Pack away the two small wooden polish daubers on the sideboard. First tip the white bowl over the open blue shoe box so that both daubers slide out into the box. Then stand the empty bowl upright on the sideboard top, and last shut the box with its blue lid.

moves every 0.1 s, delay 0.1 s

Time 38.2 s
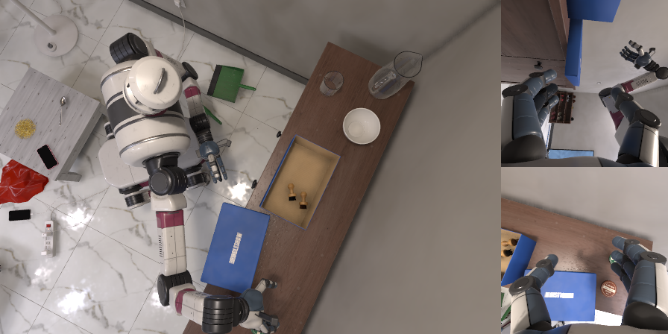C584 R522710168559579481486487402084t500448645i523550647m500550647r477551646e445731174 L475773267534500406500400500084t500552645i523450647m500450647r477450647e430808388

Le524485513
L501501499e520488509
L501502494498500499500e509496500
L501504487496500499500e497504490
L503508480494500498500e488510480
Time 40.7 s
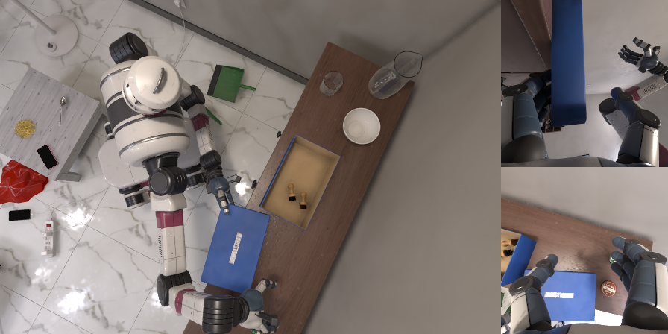C584 R522710168559579481486487402084t500448645i523550647m500550647r477551646e445731174 L485776231534482408494402516084t500552645i523450647m500450647r477450647e439804358

Lt500481501i500512501r500512501
Lt500477499i500514500r500514500
Lt500473493i500513499r500513499
Lt500474492i500513499r500513499
Lt500475489i500511499r500511499
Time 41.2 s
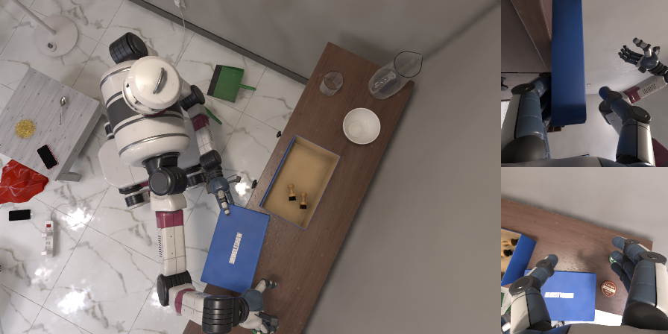C584 R522710168559579481486487402084t500448645i523550647m500550647r477551646e445731174 L485776231534482408494402516052t500528644i523466647m500458647r477466647e439804358

Lt500479489i500510499r500510499
Lt500482490i500510499r500510499
Lt500484492i500510499r500510499
Lt500486494i500510499r500510499
Lt500487493i500510498r500510498
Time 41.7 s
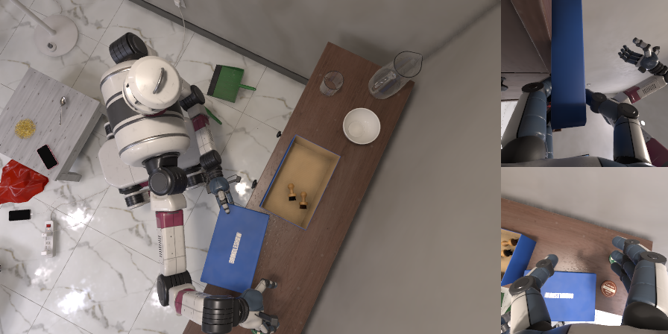C584 R522710168559579481486487402084t500448645i523550647m500550647r477551646e445731174 L485776231534482408494402517026t500502633i523479646m500458647r477479646e439804358

hold
hold
hold
hold
L501502499
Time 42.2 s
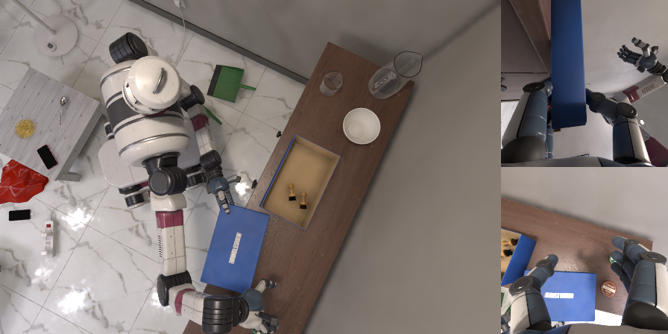C584 R522710168559579481486487402084t500448645i523550647m500550647r477551646e445731174 L485776231534481408493402518025t500502634i523480646m500458647r477480646e439804358

hold
hold
L499498501501500500500
L496495502499500500500
L493489504497500499500
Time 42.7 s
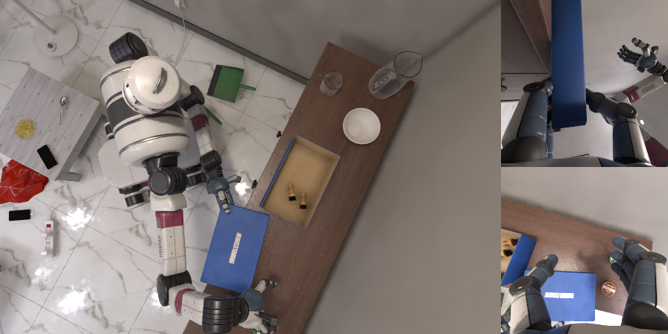C584 R522710168559579481486487402084t500448645i523550647m500550647r477551646e445731174 L485776231534481408493402518025t500502634i523480646m500458647r477480646e439804358

L489485506496500498500
L486482507495500498500
L483482508495500499500
L480482510497500499500
L477484511
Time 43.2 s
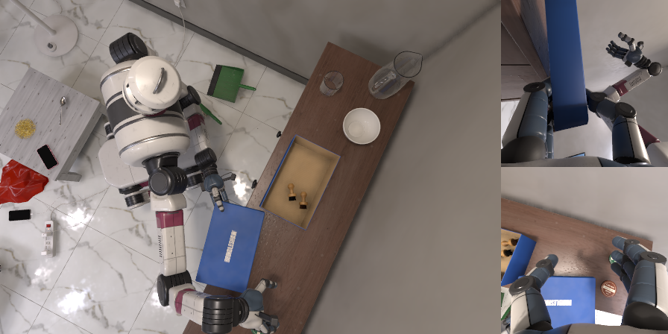C584 R522710168559579481486487402084t500448645i523550647m500550647r477551646e445731174 L478768234533473410491404525024t500500634i523481646m500459647r477481646e433807359

L476485512
L478487511
L483490508
L489493505
L495497502
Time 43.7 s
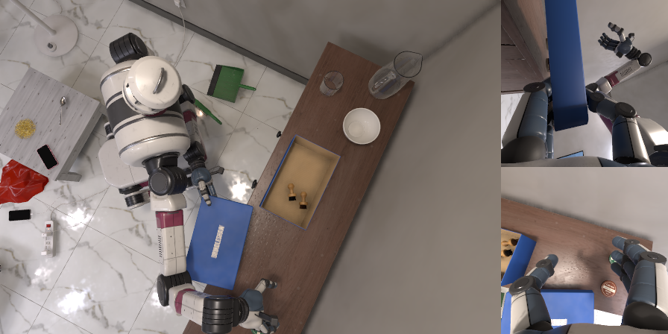C584 R522710168559579481486487402084t500448645i523550647m500550647r477551646e445731174 L467761240533473410490404526024t500500634i523480646m500459647r477481646e426810362

L498499501
L500500500499500500500
L500500500
hold
hold
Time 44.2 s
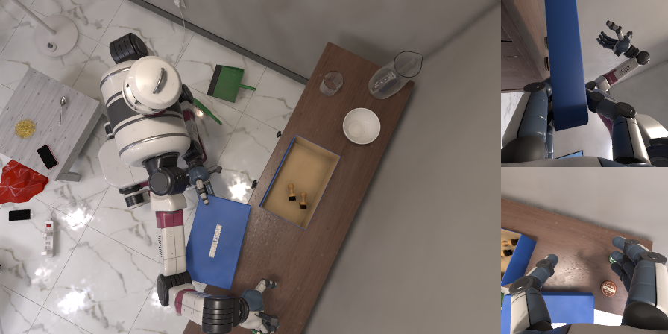C584 R522710168559579481486487402084t500448645i523550647m500550647r477551646e445731174 L466760241533472410490404526024t500500634i523480646m500459647r477481646e425810362

hold
hold
L500499500
hold
hold
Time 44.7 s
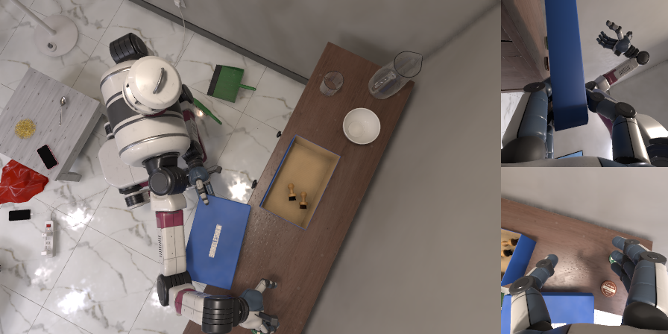C584 R522710168559579481486487402084t500448645i523550647m500550647r477551646e445731174 L466760241533472410490404526024t500500634i523480646m500459647r477481646e425810362

hold
L501499503499500499500
L502497508
L504494514499500499500
L506491519499500498500
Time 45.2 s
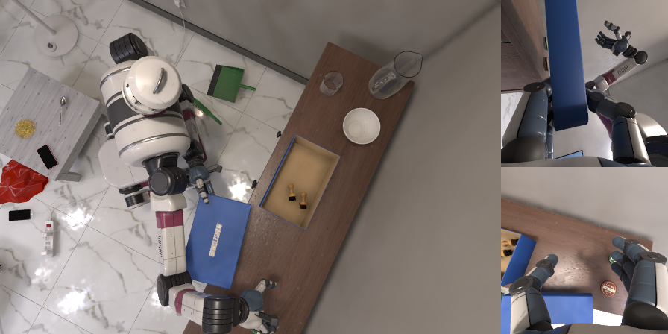C584 R522710168559579481486487402084t500448645i523550647m500550647r477551646e445731174 L466759242533471410490404527024t500500634i523480646m500459647r477481646e426810363

L509488526499500497500
L511486532498500497500
L511485535498500497500
L512485536498500497500
L515484535498500497500
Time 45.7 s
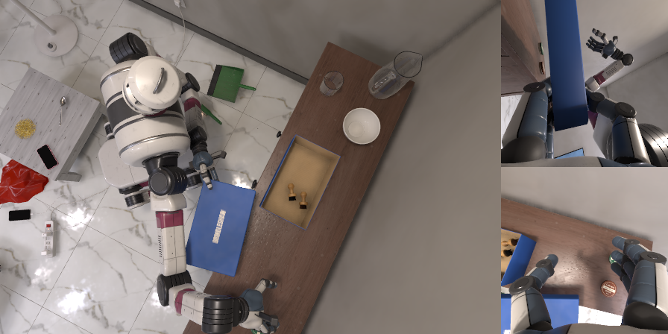C584 R522710168559579481486487402084t500448645i523550647m500550647r477551646e445731174 L470753257532468411486405529024t500500634i523480646m500459647r477481646e433808377

L518485534497501497500
L524486531497502498500
L530487529
L535488526498502500500
L540490525497503500500
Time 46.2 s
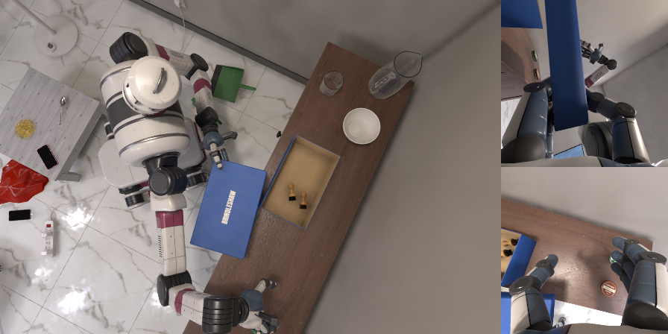C584 R522710168559579481486487402084t500448645i523550647m500550647r477551646e445731174 L480746273529464411483407532024t500500634i523480646m500459647r477481646e444800395

L544490524497503500500
L544490524498503500500
L543492523498503500500
L543494522498502500500
L543496522498502501500
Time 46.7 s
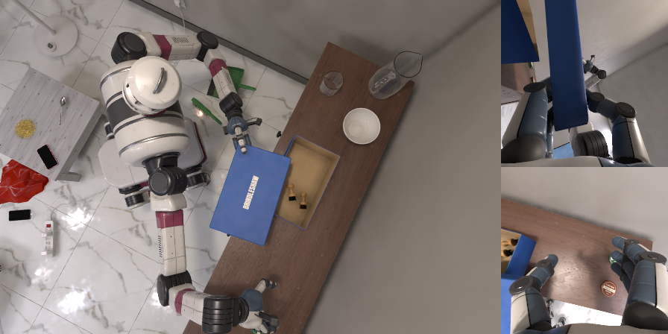C584 R522710168559579481486487402084t500448645i523550647m500550647r477551646e445731174 L503740288524461411485408536024t500500634i523480646m500459647r477481646e458781410

L543498522498502501500
L542499521498503501500
L541501520498503501500
L541501521498502500500
L541501521498502500500e513484491
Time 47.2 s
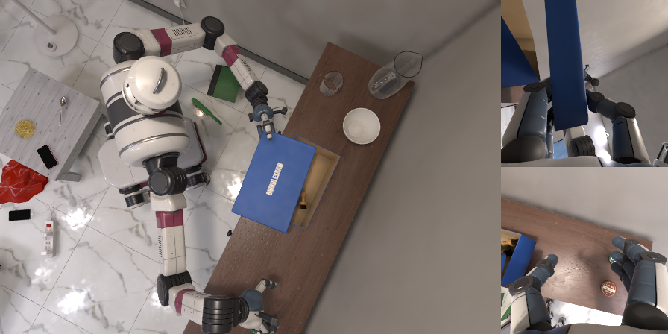C584 R522710168559579481486487402084t500448645i523550647m500550647r477551646e445731174 L526739299519458411488409540024t500500634i523480646m500459647r477481646e466765414

L542501521498503501500e514486487
L542501520498503501500
L540502520498502501500
L538501519498502501500
L533500516498502500500
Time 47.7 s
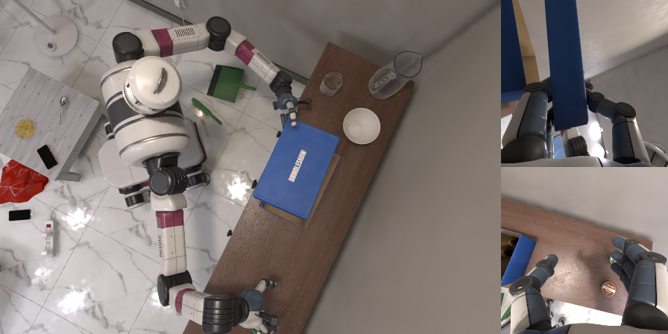C584 R522710168559579481486487402084t500448645i523550647m500550647r477551646e445731174 L548740311515455412491411544024t500500634i523480646m500459647r477481646e474757407

L527501512
L518501509499500501500
L511500506499500501500
L506500503
hold
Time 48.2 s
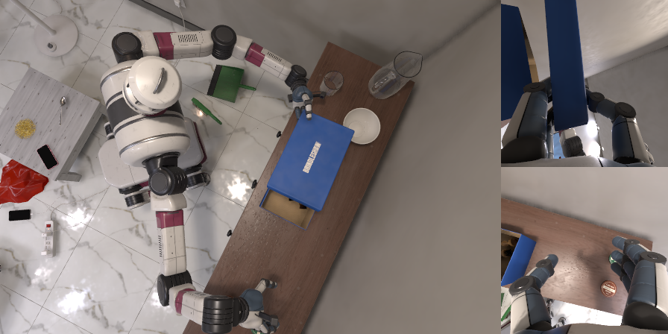C584 R522710168559579481486487402084t500448645i523550647m500550647r477551646e445731174 L560740317513454412493411546024t500500634i523480646m500459647r477481646e479753396

hold
hold
L500503500
L500507500
L500512499
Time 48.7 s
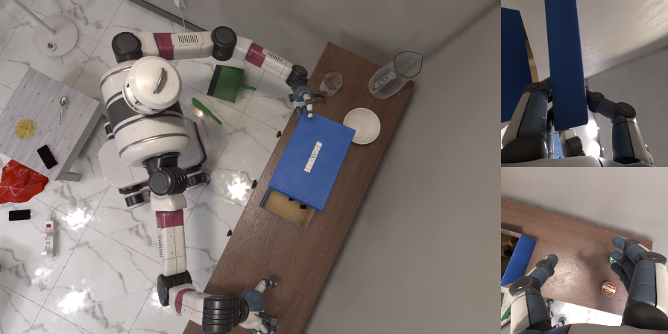C584 R522710168559579481486487402084t500448645i523550647m500550647r477551646e445731174 L561740318513454412493411546024t500500634i523480646m500459647r477481646e479753395

L500516499
L500518499
L500516499
L501512499
L502509499500501501500
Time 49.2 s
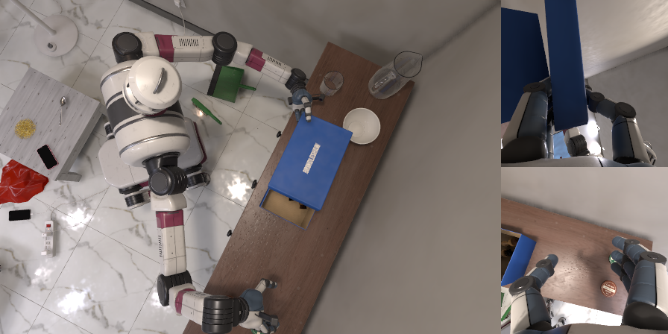C584 R522710168559579481486487402084t500448645i523550647m500550647r477551646e445731174 L561748317513454412493411546024t500500634i523480646m500459647r477481646e479756391

L504505498
L505502497
L504500498500500501500
L503501499501500502500
L503502499502500503500
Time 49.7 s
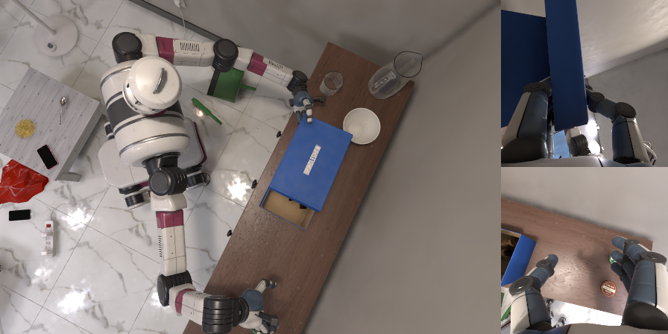C584 R522710168559579481486487402084t500448645i523550647m500550647r477551646e445731174 L562751316513454412495411546024t500500634i523480646m500459647r477481646e480756385

L502503499502500504500
L501504500502501504500
L501505500502501504500
L501506500
L500508500501500500500
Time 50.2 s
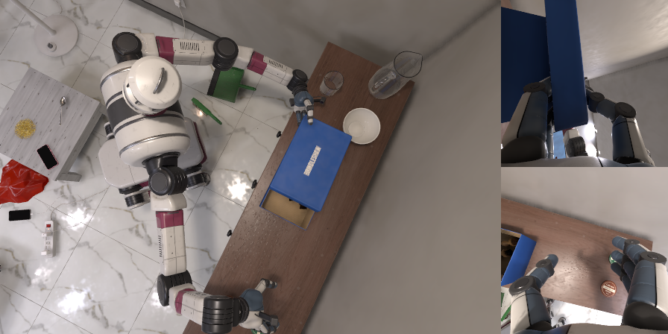C584 R522710168559579481486487402084t500448645i523550647m500550647r477551646e445731174 L563753316515458410501409542024t500500634i523480646m500459647r477481646e480756386

L499508500
L499506499501500500500
hold
L500501500
hold
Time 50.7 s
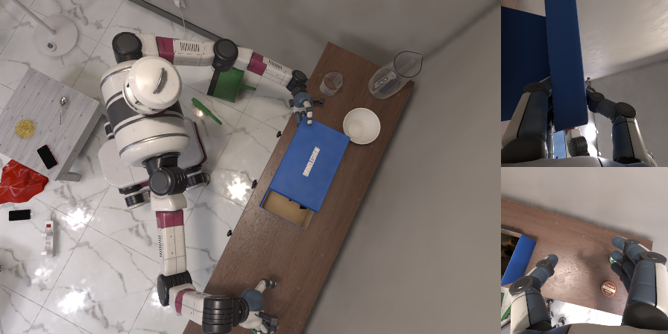C584 R522710168559579481486487402084t500448645i523550647m500550647r477551646e445731174 L563756316515460410501409541024t500500634i523480646m500459647r477481646e480757385

hold
Lt500503499i500491500m500491500r500491500
Lt500514503i500487502r500487502
Lt500520508i500486502r500486502
Lt500521508i500486501r500486501
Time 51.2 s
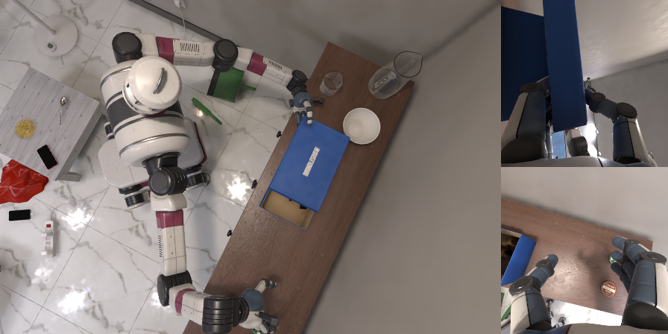C584 R522710168559579481486487402084t500448645i523550647m500550647r477551646e445731174 L563756316515460410501409541029t500501634i523477646m500454647r477477646e480757385

Lt500522506i500487500r500487500
Lt500523505i500488500r500488500
Lt500523503i500489499r500488499
Lt500522502i500491499m500499500r500491499
Lt500517501
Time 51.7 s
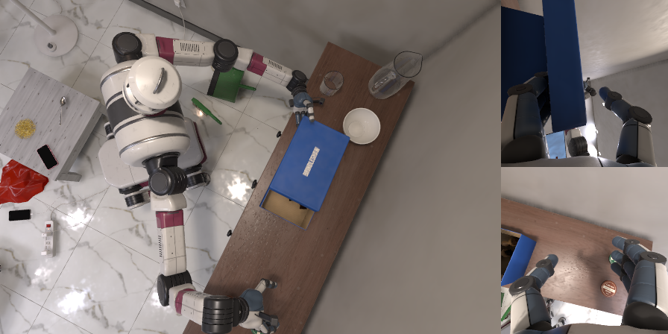C584 R522710168559579481486487402084t500448645i523550647m500550647r477551646e445731174 L563756316515460410501409541068t500535644i523455648m500450647r477455648e480757385

Lt500511500i500497499
hold
hold
L500501501503500500500
L500503502506500501500
